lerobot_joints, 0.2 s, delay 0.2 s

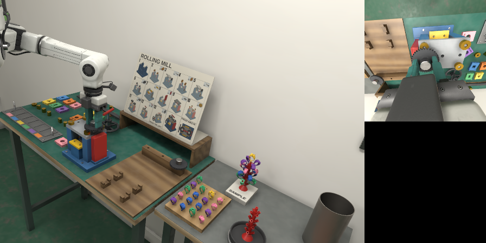R joints -69 82 104 119 -77 -82 113, 674 56 183, 0 0 -100, -26 97 0, 36. Torso joints 570. Base. Camera 179 -851 741, 66 59 -46, 71 -70 12
{"j1.pos": -68.7, "j2.pos": 82.4, "j3.pos": 103.8, "j4.pos": 118.8, "j5.pos": -76.6, "j6.pos": -81.8, "j7.pos": 112.7, "grip.pos": 38, "t1.pos": 570.5, "forward.pos": 0.0, "left.pos": 0.0, "turn_left.pos": 0.0}

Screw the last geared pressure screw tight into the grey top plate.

{"j1.pos": -68.6, "j2.pos": 82.9, "j3.pos": 101.2, "j4.pos": 119.6, "j5.pos": -78.3, "j6.pos": -84.0, "j7.pos": 111.6, "grip.pos": 38, "t1.pos": 570.3, "forward.pos": 0.0, "left.pos": 0.0, "turn_left.pos": 0.0}
